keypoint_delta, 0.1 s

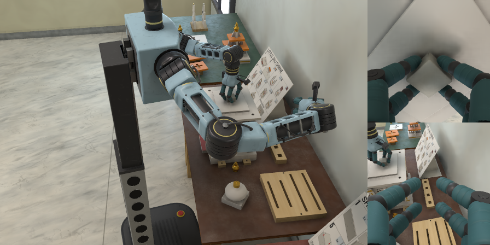R 398 735 1024, 8 44 90, 100 0 -9, 18, tips 19 -17 131, 19 17 131, -19 17 131, -19 -17 131. L 189 948 1393, 0 100 0, -64 0 -77, 17, tips 19 17 129, 19 -16 130, -19 -16 130, -19 17 130. Base. Camera 1198, -2 62 79, 100 3 0

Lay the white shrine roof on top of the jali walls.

R500500500504500499495500500t500500500i500500500m500500500r500500500 L500502499509501512491501489t499482491i500529483m500527485r500472484 B500500500
